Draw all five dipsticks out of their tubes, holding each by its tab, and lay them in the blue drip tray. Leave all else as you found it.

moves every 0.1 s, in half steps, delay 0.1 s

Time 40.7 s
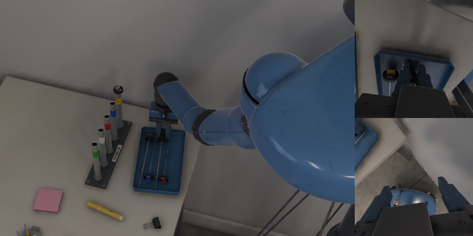C551 R573868547475594524570500572094e653824490 L507897554499599490599500489018e537806492

hold
hold
hold
L500484500
L498464501501498502500
L495444504505492506500
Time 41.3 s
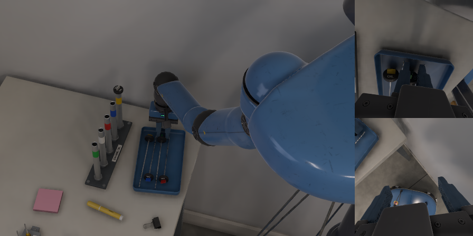C551 R573868547475594524570500572094e653824490 L507895554499600490599500489018e538808490

L489428506510484515510
L481424505521470529500
L475426505532456539500
L473430504538452541500
L468432505544452539500
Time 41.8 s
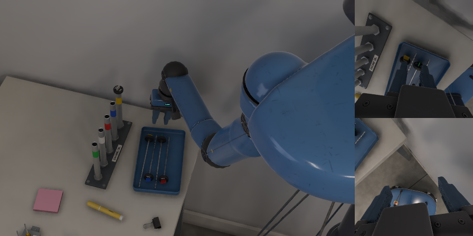C551 R573868547475594524570500572094e653824490 L503877555479598504597520513028e544816479

L463434505550454536500
L461436506552458535500
L460438504557460531500
L457440504561464530500
L453446505564468528500
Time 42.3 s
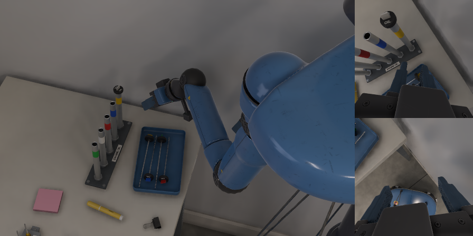C551 R573868547475594524570500572094e653824490 L492857557439573531568528568028e552822461

L451452506566474527500
L449458510560484529500
L450466515549492532500
L459482516533498527500
L471492516518502519500
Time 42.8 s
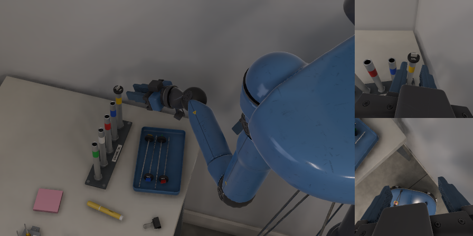C551 R573868547475594524570500572094e653824490 L479846559419535547551502586028e553823456

L485498510508502509500
hold
hold
hold
L489502506
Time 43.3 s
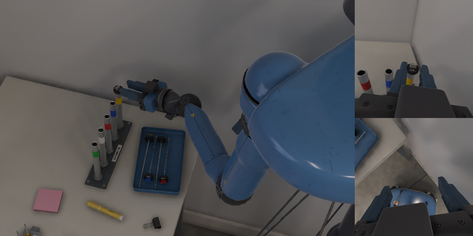C551 R573868547475594524570500572094e653824490 L475846561417524550552500586028e553823457

L476506515
L471506518
L473506517498500501472
L480502511
L491500505
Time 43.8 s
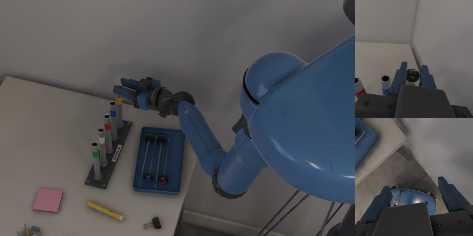C551 R573868547475594524570500572094e653824490 L469847565417524550551501586028e549822463

hold
hold
hold
hold
hold
hold
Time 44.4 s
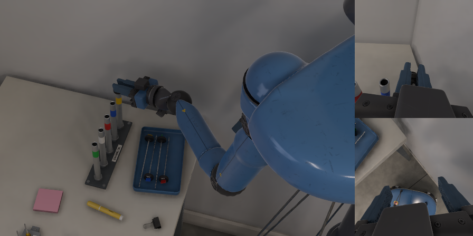C551 R573868547475594524570500572094e653824490 L468847565417524550552501586015e549821463

L500478500
L500454500
L502426499
L502404499
L500394500
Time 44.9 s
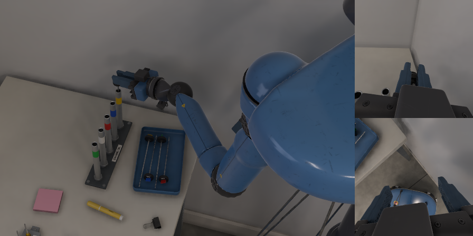C551 R573868547475594524570500572094e653824490 L469835565417524550552501586015e549822462

L498394501501500502500
L498394501
L500396500
L500412500
L500434500
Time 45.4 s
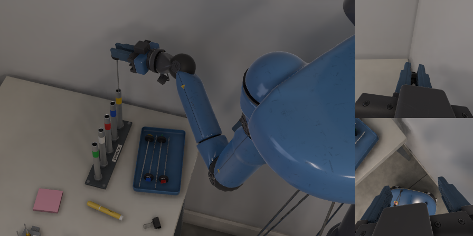C551 R573868547475594524570500572094e653824490 L469806565417524550552500586015e548821466

L500464500
L500488500
hold
hold
L516504495498500494500
L535510489493498488500
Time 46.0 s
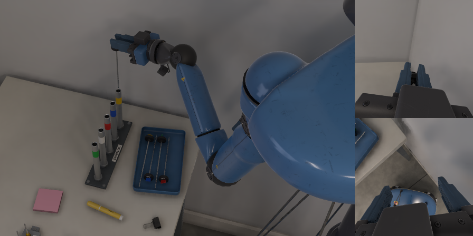C551 R573868547475594524570500572094e653824490 L469800565417524550552500586015e547820469

L557526484479498481500
L571546483466500474500
L577570484449508472500
L577588484435516471500
L570598484431524469500
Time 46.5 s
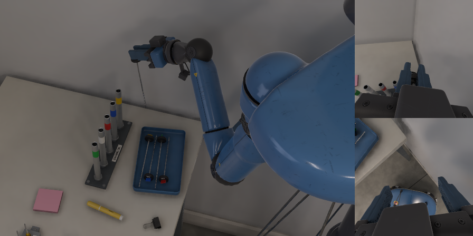C551 R573868547475594524570500572094e653824490 L487812561427556539556517581015e550819472

L564600487435528468500
L560604488438532465500
L554604487443536464500
L551604487448538462500
L548604486454538460500
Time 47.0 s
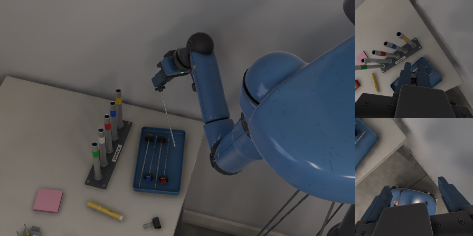C551 R573868547475594524570500572094e653824490 L504841557458590512584533543015e548816478

L544604487457540457500
L540604488463540458500
L534604488471534462500
L529602492480526470500
L521594494490514482500
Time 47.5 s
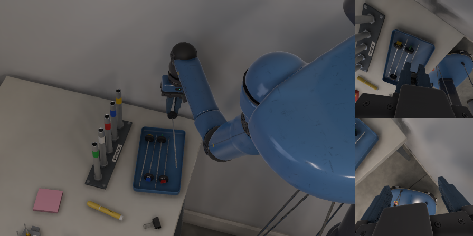C551 R573868547475594524570500572094e653824490 L515871554495599486600506502015e543811487

L513582494496506493500
L507560496
L504538499
L502518499
hold
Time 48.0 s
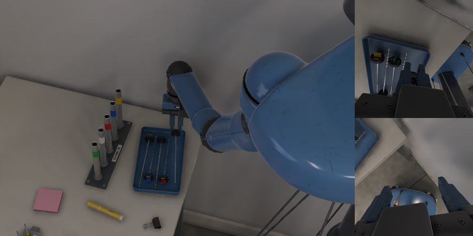C551 R573868547475594524570500572094e653824490 L517888553500599483600500497015e542810489

hold
L499516498
L499532498
L500536500
L500532503500500500510
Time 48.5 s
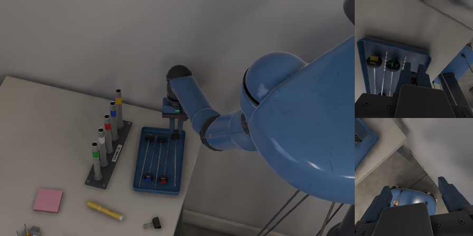C551 R573868547475594524570500572094e653824490 L517892553500599483600500497015e542809491

L500520500500500500509
L500508500
hold
hold
hold
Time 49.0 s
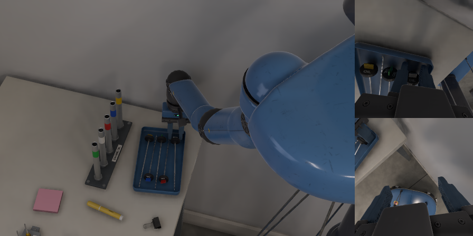C551 R573868547475594524570500572094e653824490 L517897553500599483600500497024e541807494

hold
hold
hold
L500486500
L500470500501500502500
L502450499505500506500
